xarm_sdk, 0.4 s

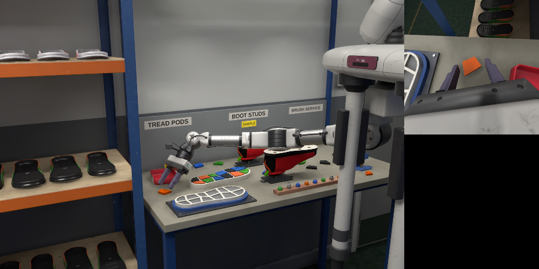R 556 697 36, -39 59 -71, 83 56 1, 58. Base. Camera -907 768 597, 96 -15 -23, -16 -99 -2
arm.set_servo_cartesian([556.4, 697.0, 35.9, 179.6, -44.8, 124.1])
arm.set_gripper_position(450)
base.move(0.0, 0.0, 0.0)

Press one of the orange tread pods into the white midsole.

arm.set_servo_cartesian([551.9, 701.8, 23.6, 179.6, -44.8, 124.1])
